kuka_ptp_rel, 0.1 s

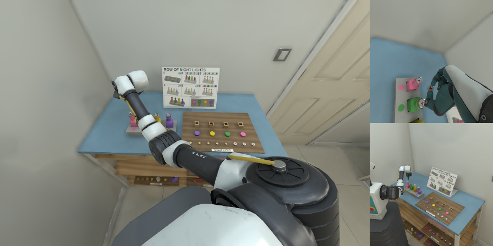R joints 52 -14 65 -2 -81 -12, 667 -78 204, 0 0 -100, 94 33 0, 6, tips 18 31 107, 18 61 108, 6 45 64, -10 43 57, -22 41 52. Torso joints 440. Base. Head -32 49. Camera 60 -43 680, 56 -34 -76, -52 -85 0

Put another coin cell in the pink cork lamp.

PTP_REL {A1 1.67, A2 0.05, A3 -4.69, A4 1.31, A5 2.76, A6 -1.52}
GRIP(0.0)
